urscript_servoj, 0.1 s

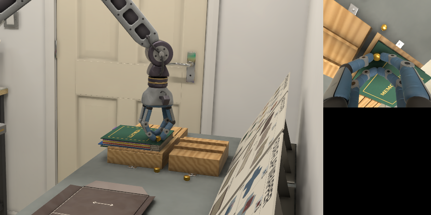R joints 65 44 95 0 41 170, 515 -542 910, 0 0 -100, -58 81 0, 12, tips 18 -14 146, 18 14 146, -18 6 143, -18 -6 143. Torso joints 461. Camera -889 -939 1304, 94 26 -21, 27 -96 4
servoj([1.1267, 0.7651, 1.6582, -0.0001, 0.7159, 2.9614])
rq_move(231)
set_thumb([0.018, -0.014, 0.146])
set_index([0.018, 0.014, 0.146])
set_middle([-0.018, 0.006, 0.143])
set_ring([-0.018, -0.006, 0.143])
set_torso([0.461])

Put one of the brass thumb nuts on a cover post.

servoj([1.1278, 0.7661, 1.6590, 0.0014, 0.7150, 2.9555])
rq_move(255)
